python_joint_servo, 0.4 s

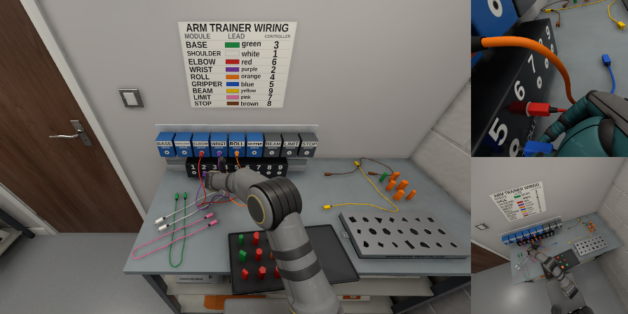R joints -21 46 11 84 107 -55 17, 620 146 61, 80 11 -58, -9 -95 -31, 3, tips 12 27 104, 13 49 106, 5 38 54. Torso joints 534. Base. Camera 25 159 667, 77 -1 -63, -1 -100 0
arm.servo_j([-0.364, 0.799, 0.196, 1.469, 1.872, -0.966, 0.288])
arm.gripper.move(0.003)
arm.move_thumb(0.012, 0.027, 0.104)
arm.move_index(0.013, 0.049, 0.106)
arm.move_middle(0.005, 0.038, 0.054)
torso.move(0.534)
base.move(0.000, 0.000, 0.000)

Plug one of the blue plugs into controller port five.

arm.servo_j([-0.362, 0.816, 0.197, 1.445, 1.876, -0.970, 0.278])
arm.gripper.move(0.000)
arm.move_thumb(0.013, 0.034, 0.102)
arm.move_index(0.014, 0.041, 0.104)
